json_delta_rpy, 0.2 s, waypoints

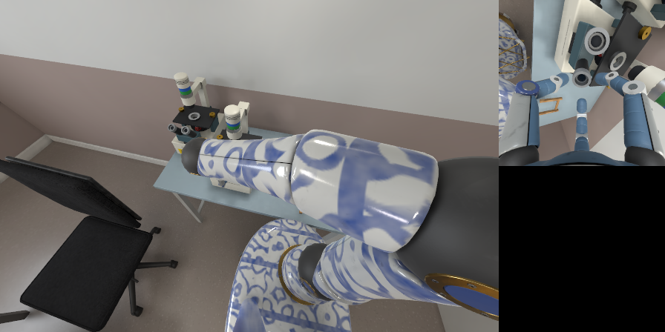R 309 280 244, 50 -4 -87, 84 -23 49, 48, tips 0 -31 147, 28 16 147, -28 16 146. Base. Camera 10 165 717, 55 11 -83, 19 -98 0

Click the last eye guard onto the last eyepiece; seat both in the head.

{"arm": {"position": {"x": -11.8, "y": -18.4, "z": 29.8}, "rotation": {"roll": -0.1, "pitch": 0.0, "yaw": 0.0}, "grip": 0.43, "thumb": {"thumb_x": 0.0, "thumb_y": -9.0, "thumb_z": 0.0}, "index": {"index_x": 7.0, "index_y": 4.0, "index_z": 0.0}, "middle": {"middle_x": -7.0, "middle_y": 4.0, "middle_z": 1.0}}, "base": {"forward": 0.1, "left": 0.1, "turn_left": 0.0}}
